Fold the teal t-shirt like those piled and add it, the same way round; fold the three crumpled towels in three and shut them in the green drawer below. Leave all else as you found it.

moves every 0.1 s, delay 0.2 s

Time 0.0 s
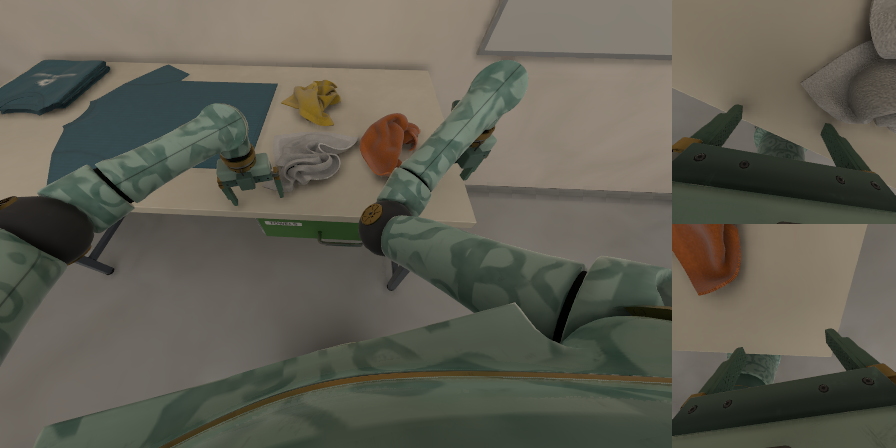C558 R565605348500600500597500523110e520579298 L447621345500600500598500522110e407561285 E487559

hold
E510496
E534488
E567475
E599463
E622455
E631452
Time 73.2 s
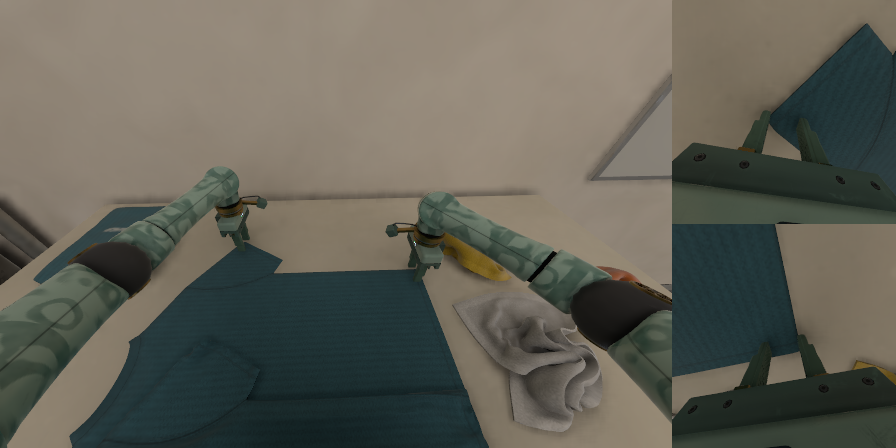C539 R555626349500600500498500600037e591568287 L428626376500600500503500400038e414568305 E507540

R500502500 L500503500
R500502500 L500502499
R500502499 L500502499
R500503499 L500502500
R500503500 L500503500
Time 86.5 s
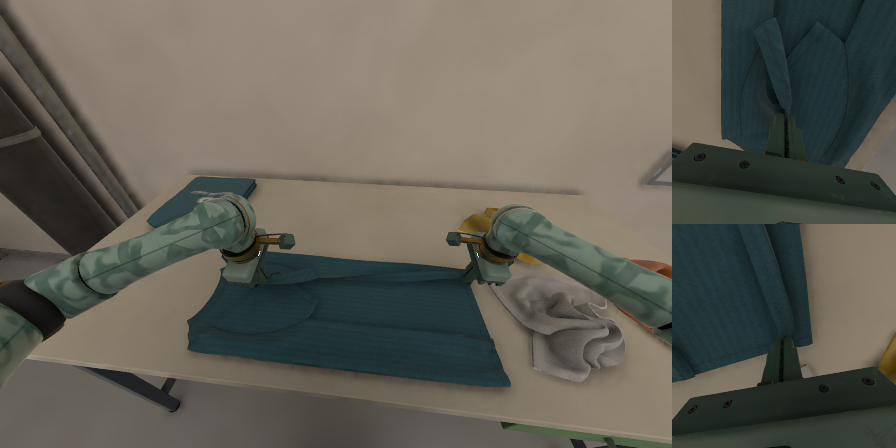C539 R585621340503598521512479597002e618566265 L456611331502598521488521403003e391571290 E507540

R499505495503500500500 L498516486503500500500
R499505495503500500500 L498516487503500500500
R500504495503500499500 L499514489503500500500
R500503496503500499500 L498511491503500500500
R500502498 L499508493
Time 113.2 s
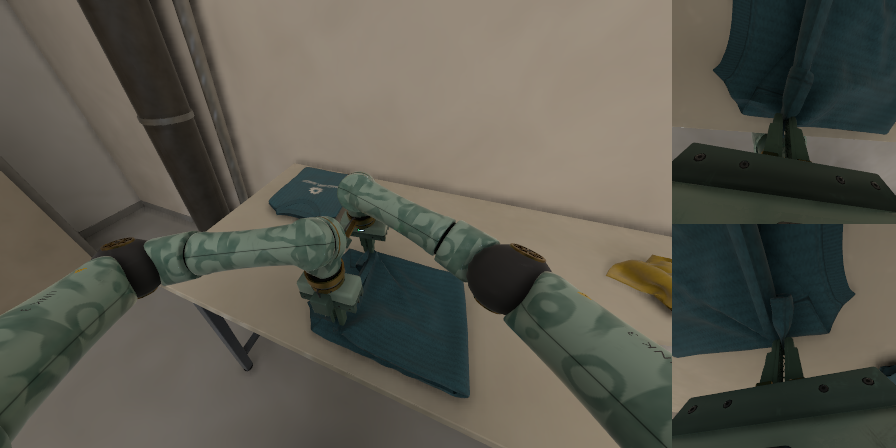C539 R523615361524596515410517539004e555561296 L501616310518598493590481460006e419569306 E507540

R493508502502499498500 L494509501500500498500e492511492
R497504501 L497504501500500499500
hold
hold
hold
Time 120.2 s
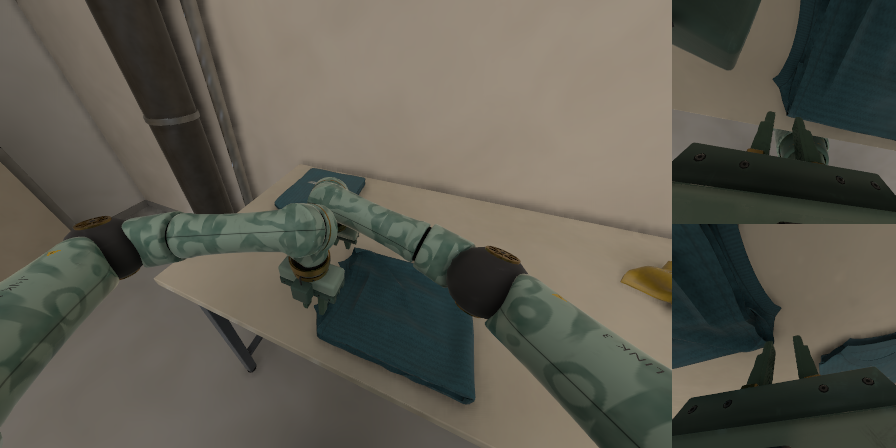C539 R506612365516592535409500542026e549562295 L489610313500600499591500458026e417559308 E507540

R517500488500502500500 L516499488500501500500 B509513506
R518499488 L516499488500501500500 B509513506
R518500489499501499500 L515500490500501500500 B509513506
R517500489499501500500 L515499490500502500500e515503502 B509513506
R515499489 L514499489 B509512506
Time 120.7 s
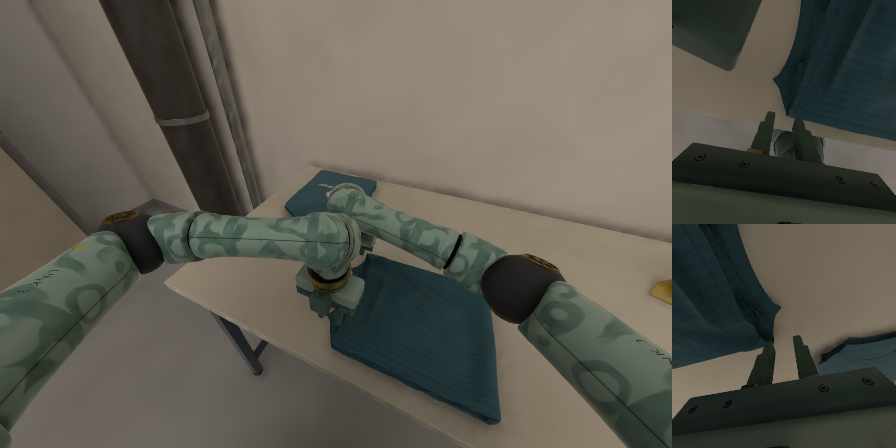C539 R514612359517592535410500544026e562565295 L497610308500600500590500457026e425558311 E507540

R515500490500501500500 L513500490 B508511505
R514500490 L512500491500501500500 B507510504
R512499491499501499500 L510499492 B506508504
R509499493 L508499494 B505507504
R507499495500501500500 L507500495 B504506503
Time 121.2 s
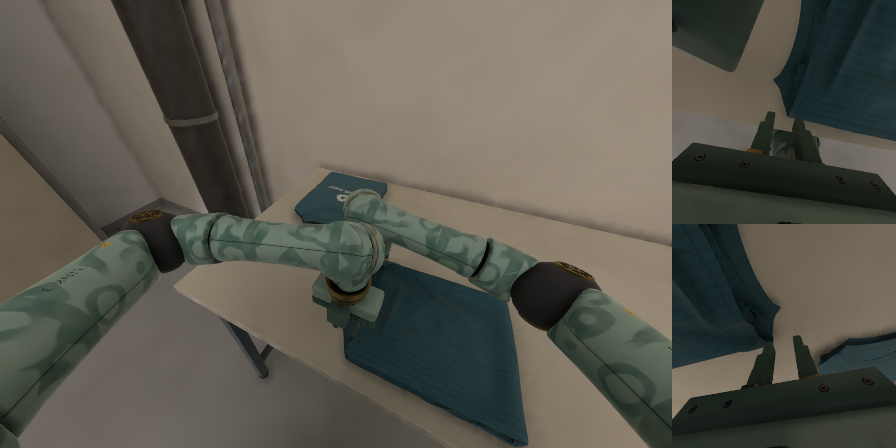C539 R523612354517592535411500545026e573567293 L504610303500600499589500455026e432559312 E507540

R505500497 L504500496 B502504501
R502499498 L502499498
hold
hold
R500500500
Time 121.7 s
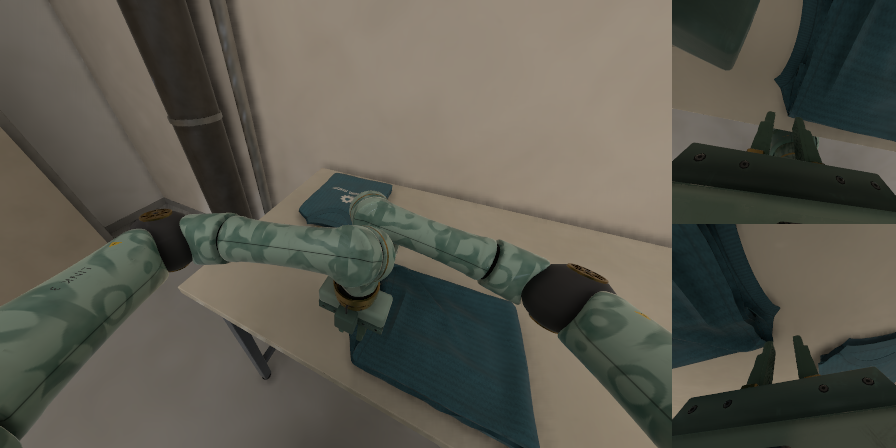C539 R526612351518592534411500546026e576567292 L507610301500600499589500455026e436558312 E507540

hold
hold
R501499499500500500536 L500500499500500500536
R506500499497500501500 L502501499500500499500
R511501499493500502500 L505503498499500498500
R517503498489501503500 L509506497499500497500
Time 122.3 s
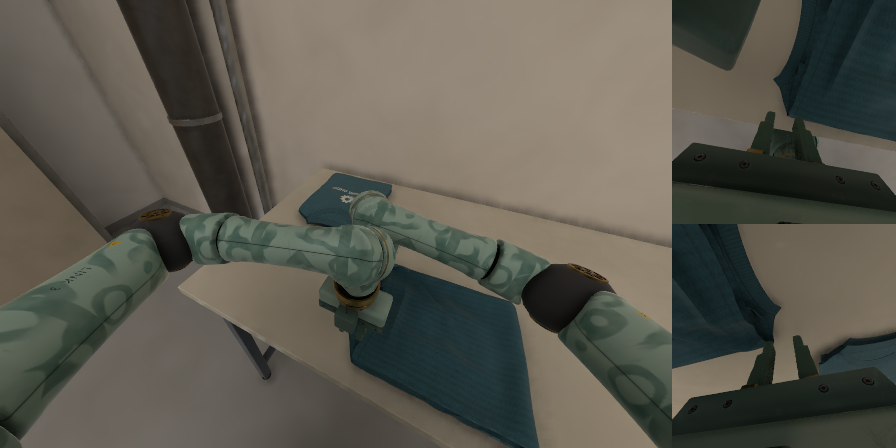C539 R526612351518592534411500546031e576567292 L507610301500600499589500454026e436558312 E507540

R521505497485501503500 L510509496499500497500
R520506497484501504500 L509511497499500497500
R516507496484501504500 L508512497498500496500
R511508495486500503500 L507512497498500496500
R507509495488500502500 L505514497499500497500
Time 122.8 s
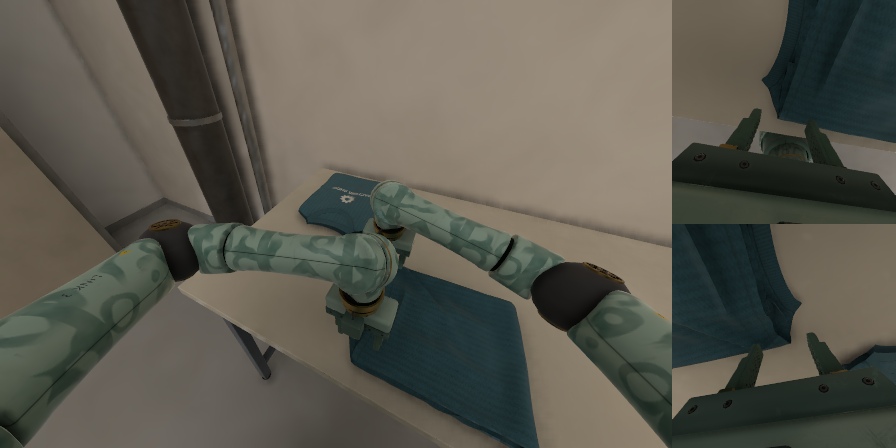C539 R535615350513598513412506547062e579565292 L511614300504600497589495454062e437563311 E507540

R505513496493500501500 L504516498
R503516498 L503516498
R502514499 L502514498
R501511499 L500510499e499512495
R500506499 L500505500e499508496
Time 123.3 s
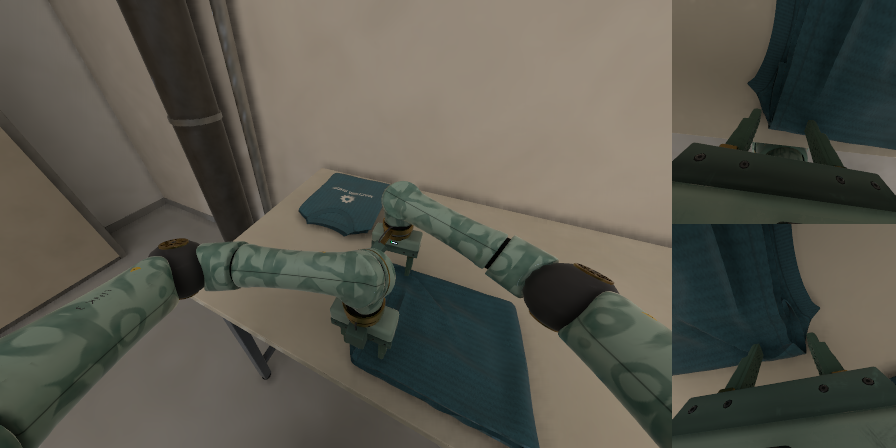C539 R539620349509599495411510545062e577567292 L514621299509600495589490455062e437571308 E507540

Le499502499
hold
hold
hold
hold
R500501499 L500501499
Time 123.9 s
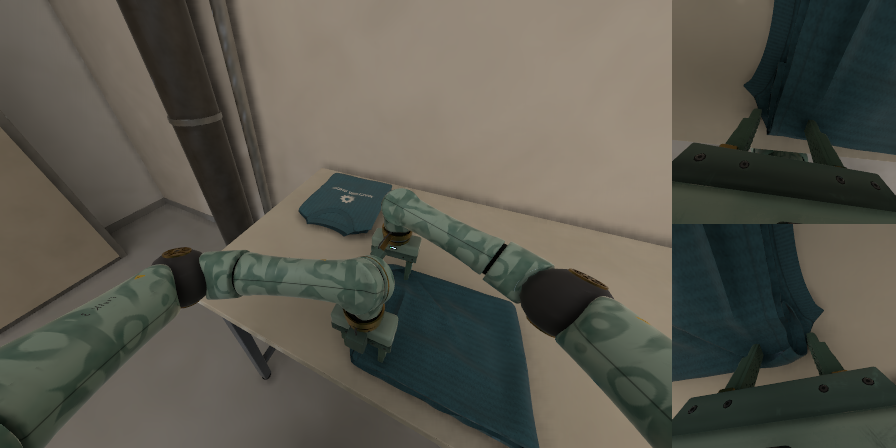C539 R540624348509599495411510545062e576568292 L514625298509600495589490455062e437574307 E507540

R501502499 L500502499
R501503499 L500503499
R500503500 L500503500
R500503500 L500503500
R500503499 L500503499
R500503499 L500503499
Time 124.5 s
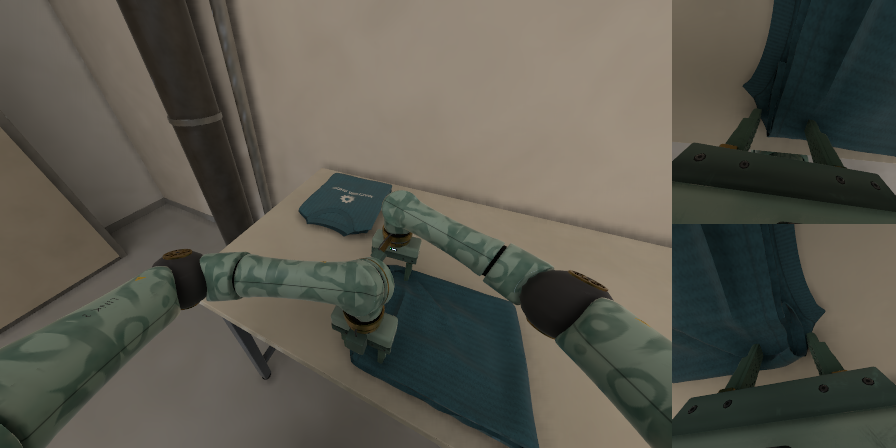C539 R540625348509599496411510545062e576569292 L514626298509600495589490455062e437574307 E507540

R501504499 L501502499
L500502499
R500502500 L500502500
R500502500 L500502500
hold
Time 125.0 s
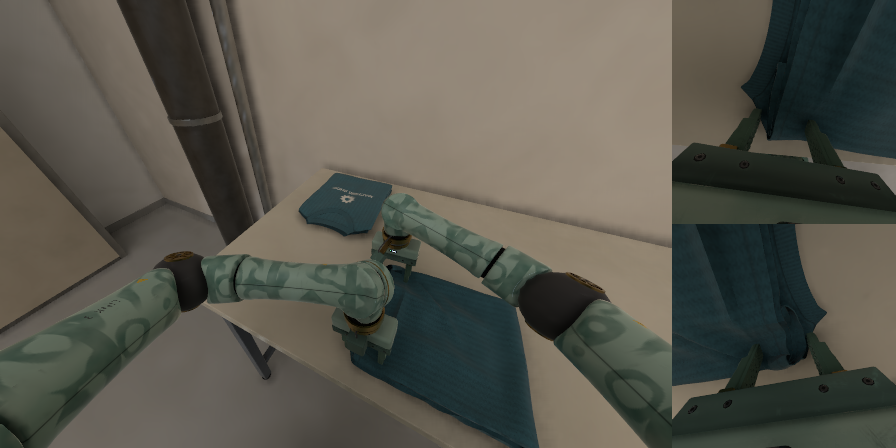C539 R540627348510599496412511545062e576570291 L515628298509600495589490455062e437575306 E507540

hold
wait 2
R502503499500501500492 L501502499500501499492
R504502498499501499500 L504502498499501498500
R504502497498500499493 L504502498498500498492
hold
